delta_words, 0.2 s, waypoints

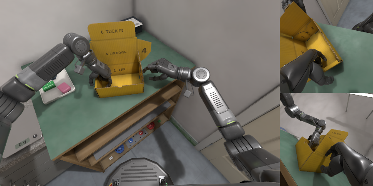R 35 448 423, -72 64 26, -61 -76 22, 22, tips 15 21 124, 15 72 125, 6 43 74, -10 40 66, -22 39 59. L -199 494 401, -35 93 -5, -92 -36 -15, 40, tips 15 -9 124, 15 -84 125, 6 -44 75, -10 -40 66, -21 -39 60. Base. Head -2 52. Camera 1365, -1 82 58, 100 1 0

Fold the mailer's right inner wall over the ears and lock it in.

R left 18 up 12 near 2 tipnear 1 ccw 2 tipright 3 open 1t500500500i500501500m500500499r500500501l500500500 L left 1 down 13 near 2 tipnear 1 tipleft 1 open 14t500501500i498472495m500500500l500500499 B500500500
